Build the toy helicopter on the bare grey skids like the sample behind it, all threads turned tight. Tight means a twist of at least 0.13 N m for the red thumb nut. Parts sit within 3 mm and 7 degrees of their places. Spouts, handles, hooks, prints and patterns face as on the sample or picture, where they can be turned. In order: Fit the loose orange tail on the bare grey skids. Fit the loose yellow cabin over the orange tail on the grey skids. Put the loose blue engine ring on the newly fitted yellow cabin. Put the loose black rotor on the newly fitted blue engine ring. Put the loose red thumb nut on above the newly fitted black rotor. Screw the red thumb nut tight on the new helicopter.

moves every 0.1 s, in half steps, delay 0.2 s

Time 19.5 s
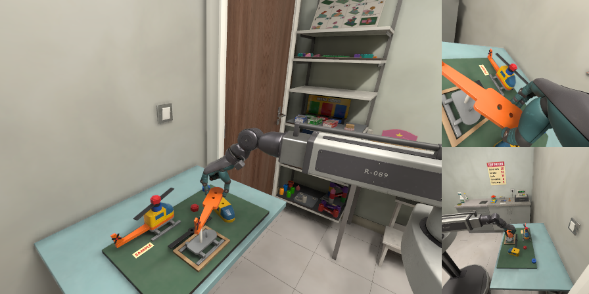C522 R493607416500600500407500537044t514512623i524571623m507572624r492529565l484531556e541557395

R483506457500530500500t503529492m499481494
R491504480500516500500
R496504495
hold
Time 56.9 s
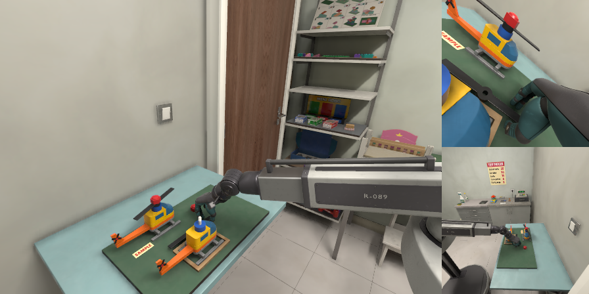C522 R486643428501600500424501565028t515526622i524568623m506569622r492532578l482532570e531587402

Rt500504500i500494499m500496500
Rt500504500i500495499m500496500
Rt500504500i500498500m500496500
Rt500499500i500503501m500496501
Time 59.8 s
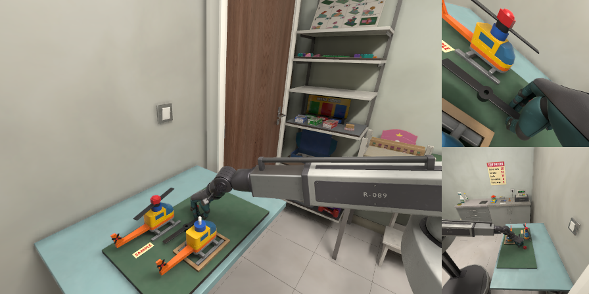C522 R479643430501600500424501565021t515529622i523566623m506566622r492529568l483530558e523587403

R463502460500502500500t500495500i500504500m500505500r499502505l500501506
R476500474r500501503
R490500489r500501503
R497500497r500501503l500501502
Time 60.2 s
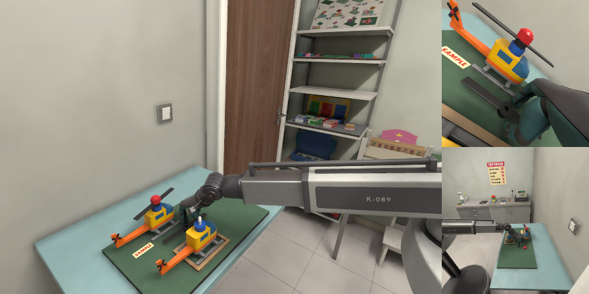C522 R470643421500600500425500567041t515520622i523576623m506575623r491530575l483531565e516588396

Rl500501503
Rl499501504
hold
Rl500501502
R499500503
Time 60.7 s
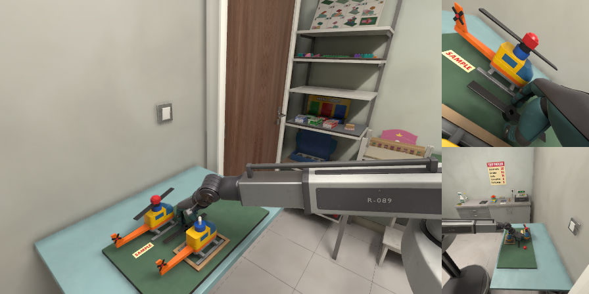C522 R470643420500600500425500567042t515519622i523576623m506576623r491532578l482532570e515588396

R498500501
R497500499500498500500
R497500497
R497500497500496500500
R497500497
hold
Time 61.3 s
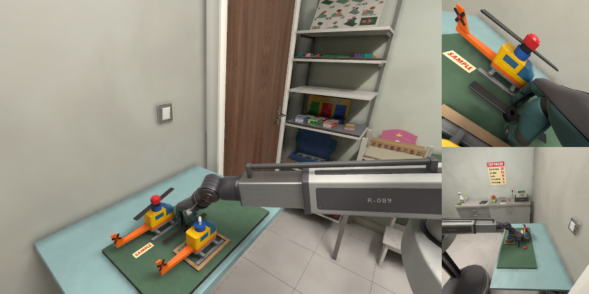C522 R469643419500600500425500566042t515519622i523576623m506576623r491532579l482532570e515588395

hold
hold
Rt500504500i500493500m500496500
Rt500505500i500491500m500494500
Rt500505500i500491500
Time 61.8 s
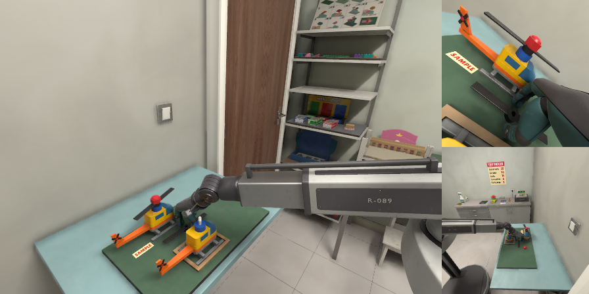C522 R469643419500600500424500565040t515520622i523575623m506575623r491532579l482532570e515588395

Rt500504500i500492499m500494500
Rt500504500i500492499m500494500
Rt500504500i500493499m500494500
Rt499500500i500501500m500494500
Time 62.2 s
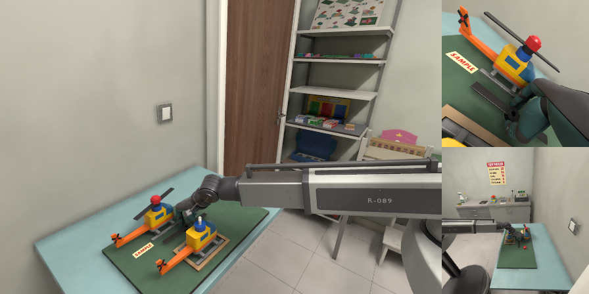C522 R469643419500600500424500565026t515524622i524564623m506567623r491532579l482532570e515588395

Ri500501500m500494500
Rt500503499i500498499m500499499
Rt501512497i499493499m500496498r500499498l500500499
Rt502520494i499490498m499493496r500499496l501499496
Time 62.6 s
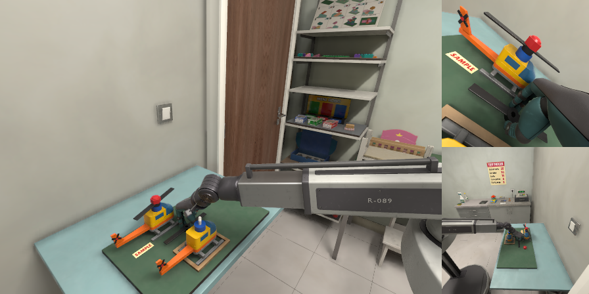C522 R469643419500600500424500565025t515523622i524563623m506563624r491532579l482532570e515588395

Rt502523493i498489498m499490496
R501498502t502521493r500499496l502499496
R501494502m500490496r500499496l502500496
R501480502500496500500t503521493r500499496l501500496
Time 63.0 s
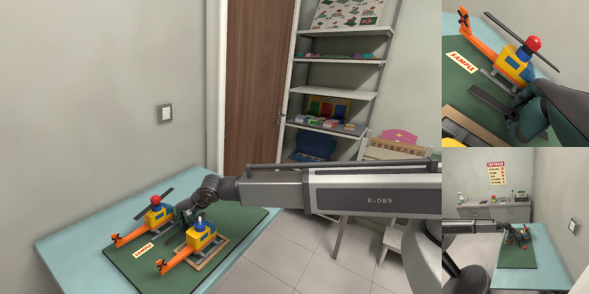C522 R469643419500600500424500565021t514526622i524561623m506563623r491531575l483531566e515588395

R501460502500492500500r500499496l501499496
R503440497500490500500r500499496l500499496
R509424489500488500500r500499496l500500496
R516416478500486500500r500499496
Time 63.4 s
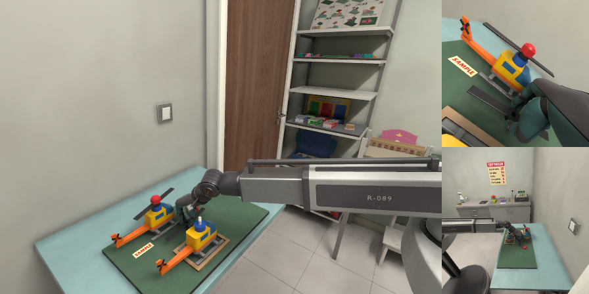C522 R469635419500600501421500561021t515526622i524561623m506563623r492529571l484530561e516581395

R524416466498484501500r500499496l500500498
R529418456498484501500r500500496
R531422454499486498500
R532436451499488498500
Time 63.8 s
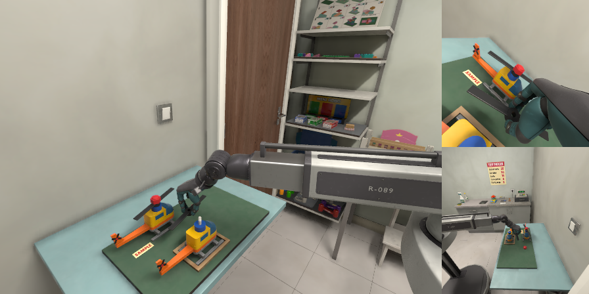C522 R474617411500600500415499552021t515526622i524561623m507563623r492528567l483531557e523566391

R532456451500490500500r500500497
R529478456500494500500
R526498464
R518508473
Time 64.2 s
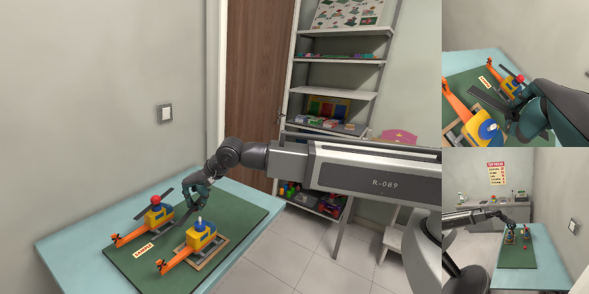C522 R481607401500600501411499546021t515526622i524561623m507563623r492529565l483530557e531558384

R510508486
R503506497497500499500
hold
R501500502
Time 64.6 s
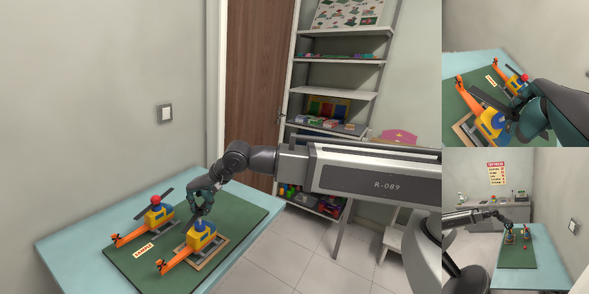C522 R483609397500600500411500546021t515526622i524561623m507563623r492528565l483530557e533558380

R501500502
hold
hold
hold
hold
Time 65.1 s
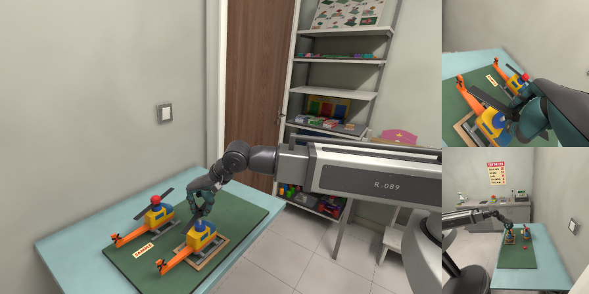C522 R483609397501600500411500546021t515526622i524561623m507563623r492528565l483530557e533558380

R499502503499502503500t504521493
R498504501497506503500
R498506501496508501500
R498508501
R499508503
R501506502
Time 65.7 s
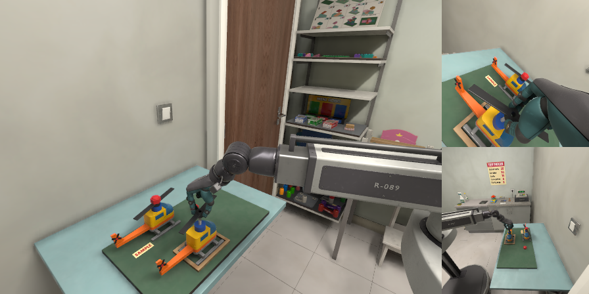C522 R483610396499600498413500549021t516526622i524561623m506563623r492528565l483530557e533560380

R501506502
R499508503
R499510503
R499512503
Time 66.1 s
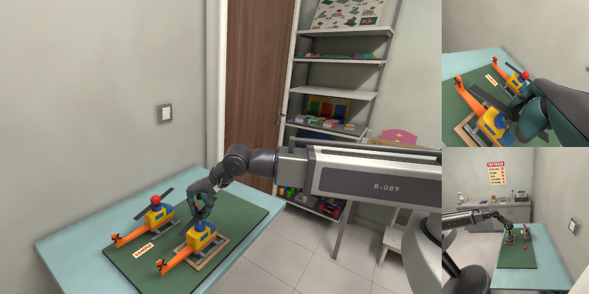C522 R483611396499600498413500549021t516526622i524561623m506563623r492528565l483530557e533561380

R501512502
R501512502
R501510502
R499510503
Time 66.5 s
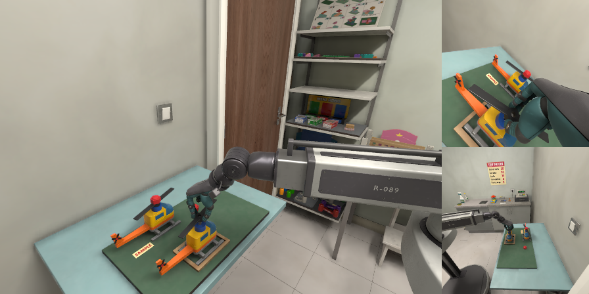C522 R483614396499600498413500549021t516526622i524561623m506563623r492528565l483530557e533563380

R499510503
R499512503
R501510502
R501512502
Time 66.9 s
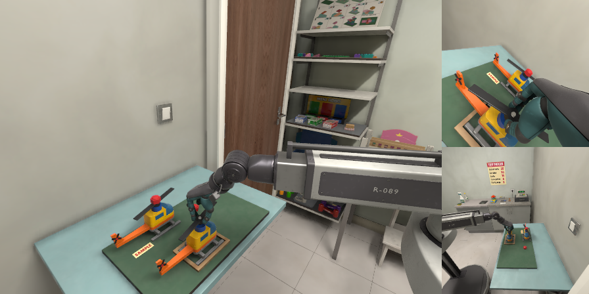C522 R483616396499600498413500549021t516526622i524561623m506563623r492528565l483530557e533565380

hold
R499504503
hold
hold
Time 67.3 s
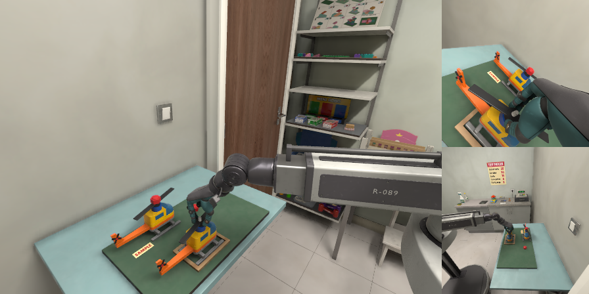C522 R483618396499600498413500549021t516526622i524561623m506563623r492528565l483530557e533566380

Rt502522493m499491497
Rt501511497i499495499m500496498r500500499
R501500502501502502500t501500500i500501500m501500500r500500499l501500500
Rt500499500m500501500r499500500l500500499
R501500502500500500500r499500500l500500501
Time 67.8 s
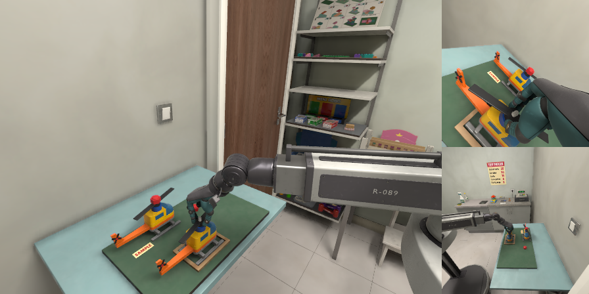C522 R483618396499600498413500550022t516525622i524562623m507563623r492528565l483530557e533566380

R499500503t500499500i500501500m500501500r500500499l500500501
Rr501500500l500500501
R499496503t500496500i500505500m500505500
R501490502t500493500i500512500m500510500r500500503l500500502
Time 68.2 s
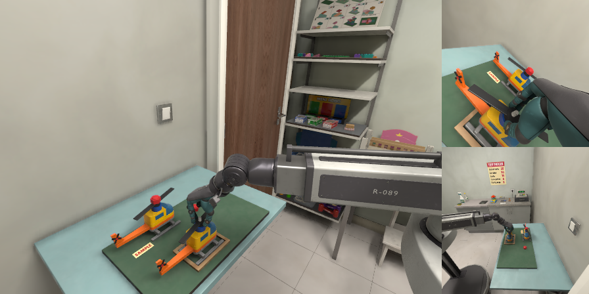C522 R483618396499600498413500550026t516523622i524563623m507565623r492528565l483530557e533566380

R501478502i500512500m500510500r499502509l500501508
R501462502t500497500i500509500l500500506
R499456503t500501500i500503499r499502508l500502510
R499462503t500502500i500500499r500501505
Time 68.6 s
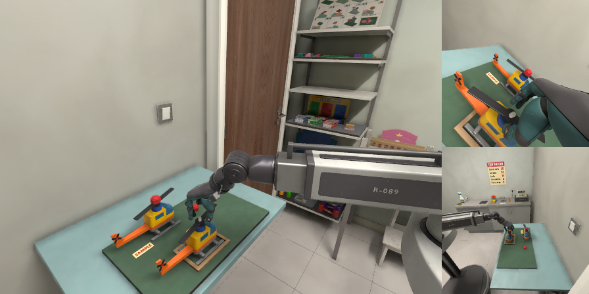C522 R483613396499600499413500550043t515517622i524575624m507575623r492530572l482531562e534562380

R499476503r500501504l500502506
R501490502
hold
hold
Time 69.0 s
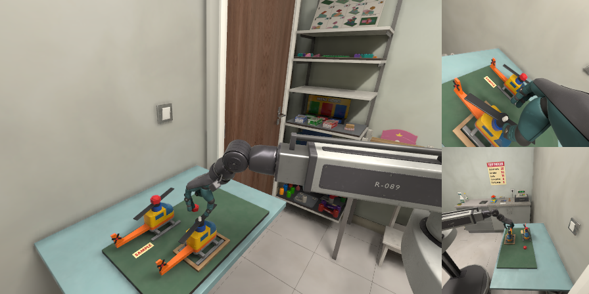C522 R483607396499600499413500550041t516519622i524575623m507575623r491531578l482532569e534558380

Rl500500501
Ri500502500
Rt499494501i498509500m499492497
Rt499483501i495519498m498478489l500500501
Rt500475500i494523496m499466473
Rt500477499i494520496m500473471
Ri496511497m501484479
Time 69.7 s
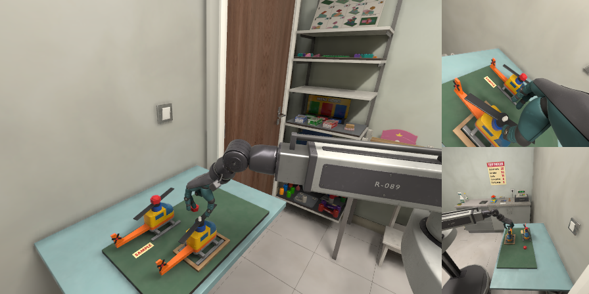C522 R483607396499600499413500550050t515509624i521588622m505561617r491531578l482532570e534558380

Rm501494488
Rm501496493
hold
R499500504t500503500i500497501
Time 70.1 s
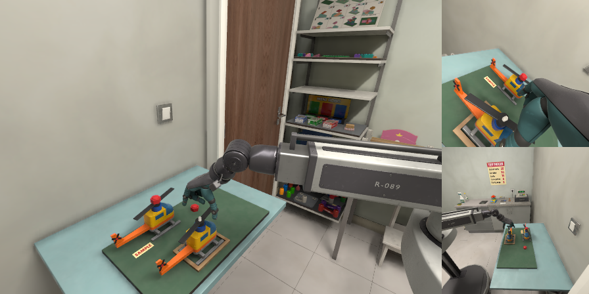C522 R483607396499600499413500550065t515490622i516603619m506538590r491531578l482532570e534558380

R496500508500496500500t500507500i499494502
R494500519500486500500t500510500i499491503
R493500536500474500500t500510500i500492502
R491500554500460500500t500510500i500492502
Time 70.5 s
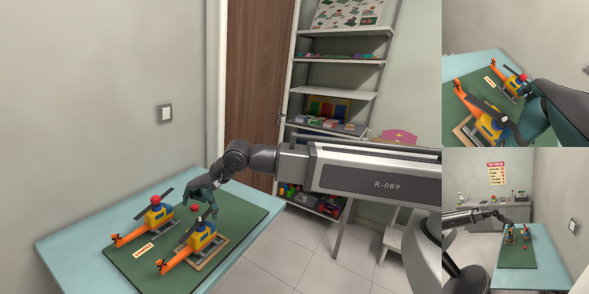C522 R483607397499600499412500547058t515495622i515599620m507536587r491531578l482532570e533558382

R487500568499450498500t500511500i500491502
R486500575499446498500t500510500i500491502
R486500575500444500500t500508500i500490501
R486504575503442501500t500506499i500490500
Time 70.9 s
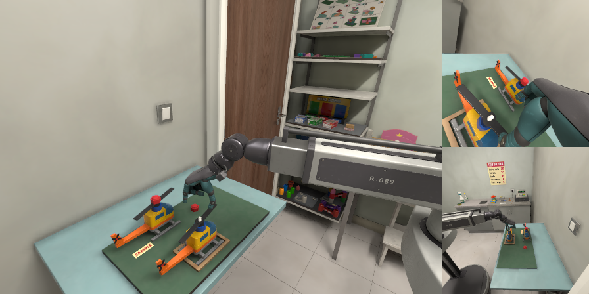C522 R481607409500600498402501518040t515507622i515588622m507536587r491531578l482532570e530557401

R486512577502442499500t500505500i500496500
R486530575502442499500t500505500i500496500
R486550575500442500500t500505500i500497500
R486568575500444500500t500499500i500493500r500500499
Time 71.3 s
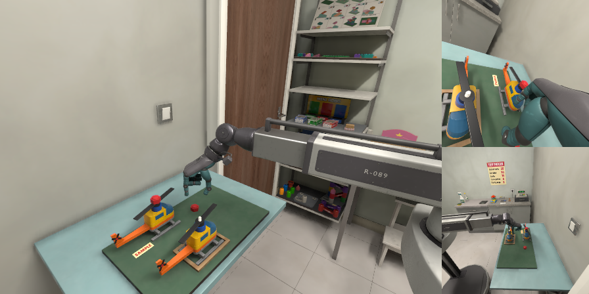C522 R478609424501600499403501476027t515515622i515579623m507536587r491531578l482532570e523560424

R487580572502444499500t500496500i500499500
R487580568502446499500t500499500i499500500
R489568559500454500500t500500499i499500500
R492548543500468500500t501509498i501491499m500499498r500499498l501500499
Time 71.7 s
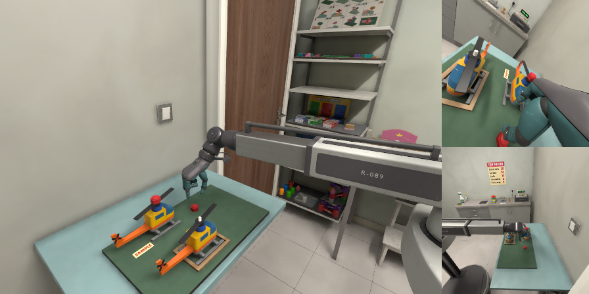C522 R475624440501600500421501438025t515515622i515575623m507536587r491531578l482532570e512574447

R496528527502482499500t500501500i501500500m499500500r500500499l500500501
R499512511502492499500i500501500l500500501
Rt499499501i499505500r500500501
Rt500501500m500500501
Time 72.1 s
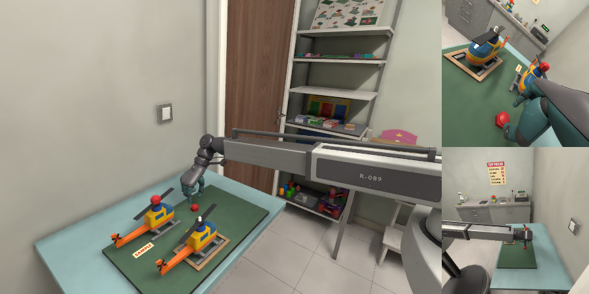C522 R473633448501600500436501423019t515520621i516571623m506536586r491531578l482532570e506580455

R500500500500500500500
Rr500500499
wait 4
R499498498
hold
hold
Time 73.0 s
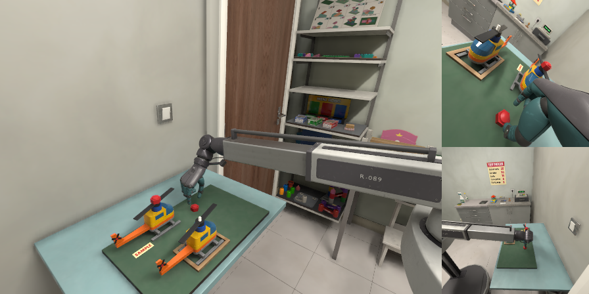C522 R473633448501600500436501423021t515519622i515575623m506536587r491531578l482532571e506580455

hold
R501506502i500501500
R502512499498500501500t500506499i500496500m500499498r500500498l501500499
R502520499499500503500t500501500i500501500m500500499r500500499l501500500
R500526500t500504500i500498500
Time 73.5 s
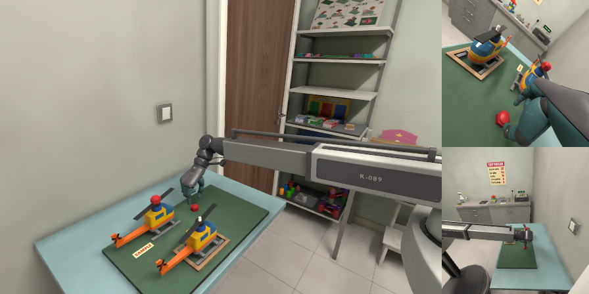C522 R473634447501600500436501423021t515520622i515575623m506536587r491531578l482532571e507581455

R501528502t500498500i500501500
R500528500t500499500
R500522500
R500514500
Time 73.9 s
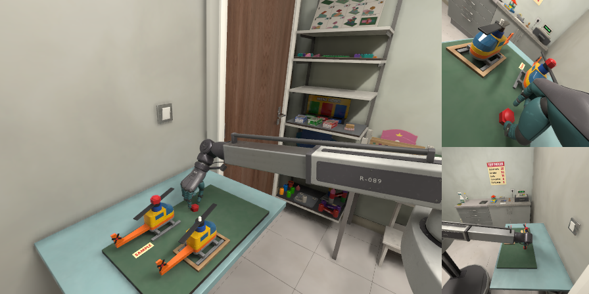C522 R473640447500600500436500423018t515522621i515574623m506536586r492532578l482532570e507586455

R501508502
R501506502
hold
hold
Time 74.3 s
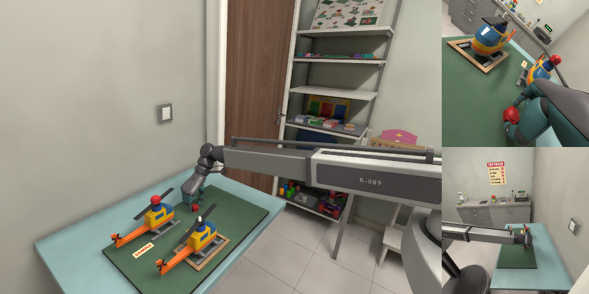C522 R473643447500600500436500423019t515521621i515574623m506536586r492532578l482532570e507588455

hold
Rt500502500i500499500
Rt500504500i500497500
hold
Rt500503500i500497500
Rt500503500
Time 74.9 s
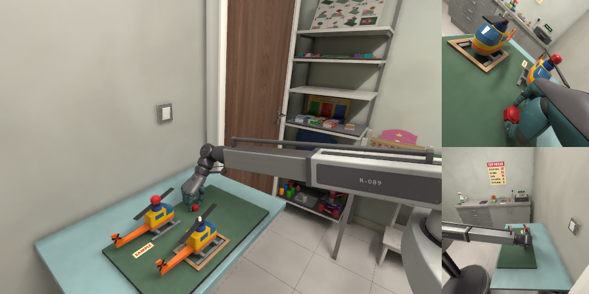C522 R473643447500600500436500423015t515524621i515572623m506536586r492532578l482532570e507588455

Ri500498500
Rt500503500i500497500
Rt500499500i500501500
Rt500506498i500495499m500500499r500499499l500500499
Rt501513496i501487498m501498496r500499496l501499497
Rt502519494i503481496l502499496
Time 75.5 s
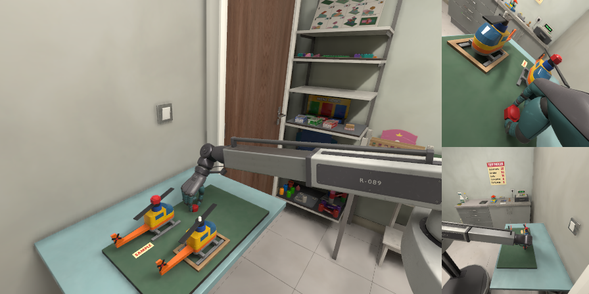C522 R473643447500600500436500423012t515526621i515570623m506536586r492531578l482532570e507588455

Rt502517495i503482496m500498496r500499496l502500496
R498498501t502518495i503482496m500498496r500499496l502500496
R498492501t502518494m500498496r500499496l501499496
R501478496500498500500m500499496r500499496l501499496
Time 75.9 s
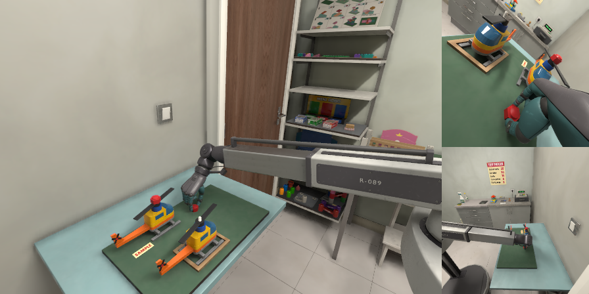C522 R473643447500600500436500423008t515528621i516568623m506534581r492530574l483531565e507588455

R504460488500494500500m500499496r500499496l501499496
R506440468500484500500m500499496r500499496
R511426445500474500500m500499496r500499496l500500498
R516416423499464498500m500499496r500499496l500501498
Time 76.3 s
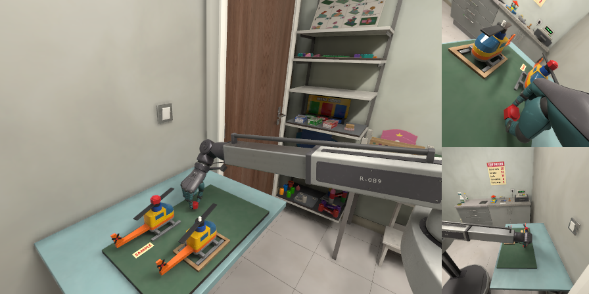C522 R474635444500600500441500419007t515528621i517569623m507532577r492529569l484530560e507581453

R519416409499456498500
R520416400499452498500m500500497r500500497l500501499
R520420400497452499500
R519436402497452499500
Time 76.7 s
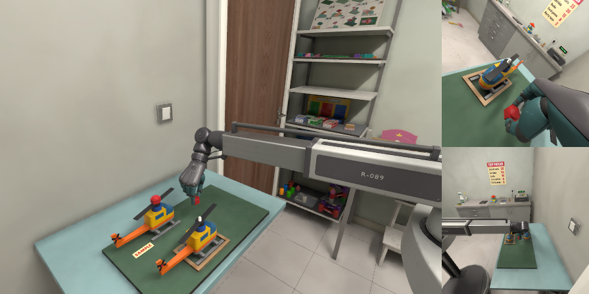C522 R478617425500600501468501405007t515528621i517569623m507532573r492528566l483531557e504565438

R519456402499452498500m500501498r500501497l501500500
R519478407499454498500
R516498423497462499500
R511508445497472499500
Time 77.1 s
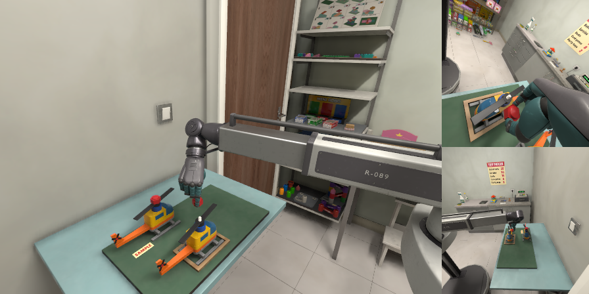C522 R482607404500600501502501400007t515528621i517569623m507533570r492529564l483531557e500557420

R506508468497484499500
R502504487500492500500
R501502496
hold
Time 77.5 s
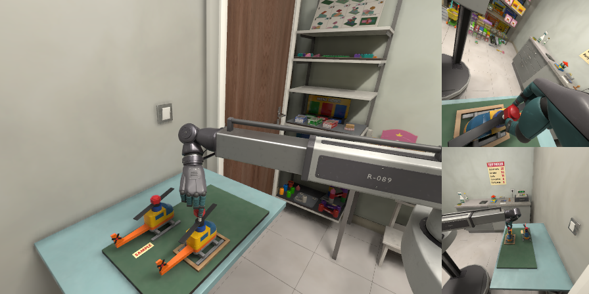C522 R484608396500600500516500401007t515528621i517569623m507533570r492529564l483531557e498558412

Rt503518494
hold
hold
hold
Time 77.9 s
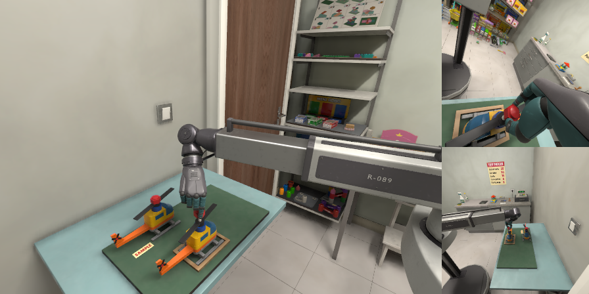C522 R484608396500600501516501401007t516528621i517569623m507533570r492529564l483531557e498558412

hold
R501502504496500499500
R500504506492500501500
R501506508491500503500
R500508506
